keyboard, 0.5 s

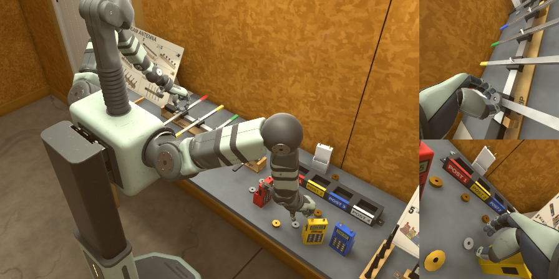R 276 974 755, 0 100 0, 89 0 46, 33, tips 13 17 104, 20 62 105, 5 62 105, -8 34 55. L -138 942 1327, 3 100 -5, -96 2 -29, 20, tips 13 -23 105, 20 -56 106, 6 -55 105, -8 -34 55. Base. Camera 1031, -1 65 76, 100 2 0

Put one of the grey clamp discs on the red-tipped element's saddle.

R> x1 L> f9 x3
